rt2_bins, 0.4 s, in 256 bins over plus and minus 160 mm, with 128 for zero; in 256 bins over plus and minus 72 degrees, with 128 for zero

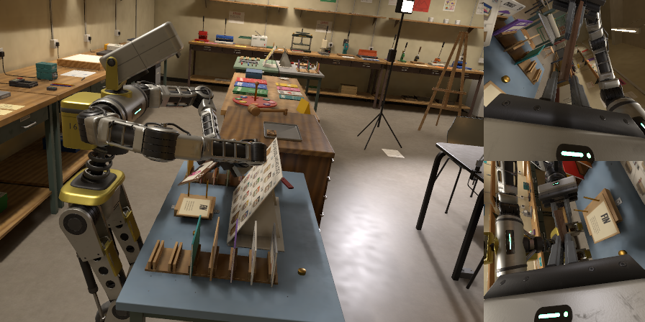R 413 -107 257, -57 69 -44, 58 -4 -82, 4. L 355 -32 214, -6 -100 2, -58 5 82, 24. Base. Camera 511 -1387 742, -1 94 -35, 99 5 10

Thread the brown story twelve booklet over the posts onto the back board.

0 128 128 128 128 128 128 254 128 115 129 128 127 128 198 128 128 128
